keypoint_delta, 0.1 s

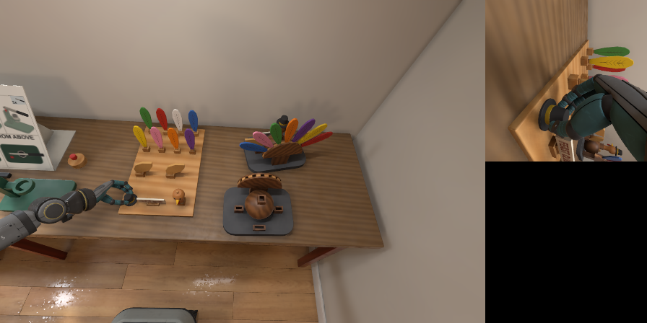R -344 733 304, 64 77 -2, 2 0 100, 20, tips 13 22 105, 18 55 105, 3 54 105. Base. Camera 770, 5 85 53, 100 -6 0

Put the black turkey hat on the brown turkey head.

R503470490491507516489508487t501514496i499489496m500498499
